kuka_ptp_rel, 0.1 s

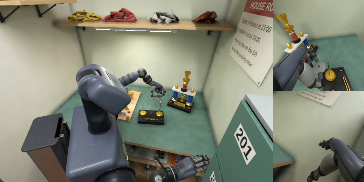R joints -11 13 -38 128 -70 -45 63, 469 -84 908, 84 -2 -54, 54 -2 84, 96, tips 15 -12 123, 21 106 124, 4 106 125, -13 107 122, -28 104 102. L joints 0 69 18 103 94 -70 6, 480 413 976, -1 -41 -91, -99 15 -6, 23, tips 16 -19 108, 18 -69 109, 7 -45 63, -10 -43 56, -22 -42 51. Torso joints 648. Base. Camera 78 -361 1602, 24 80 -55, 96 -29 -1

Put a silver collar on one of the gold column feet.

R: PTP_REL {A1 0.03, A2 0.00, A3 0.02, A4 -0.05, A5 0.04, A6 0.01, A7 0.01}
L: PTP_REL {A1 1.71, A2 0.42, A3 -1.91, A4 -0.65, A5 0.58, A6 -0.01, A7 0.01}
L: GRIP(7.8)
